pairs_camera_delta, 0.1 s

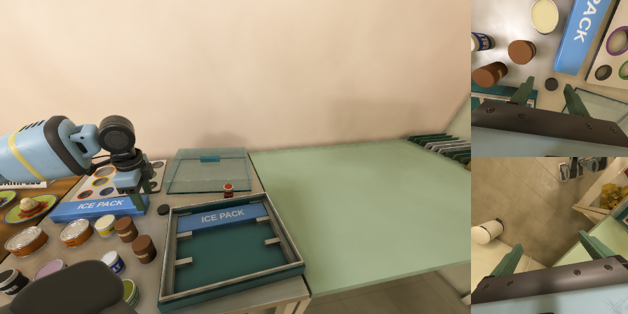R 422 146 -17, 0 85 53, -87 -26 42, 110. L -271 121 497, -1 83 55, -17 -55 82, 60. Base. Head 30 32. Camera 451, 0 -85 -53

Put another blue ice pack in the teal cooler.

R: position x=+0 y=+0 z=+0 | L: position x=-50 y=-1 z=+5 rotation rx=-0.5 ry=+0.4 rz=+0.3 | base forward=+0 left=+0 turn_left=+0.0
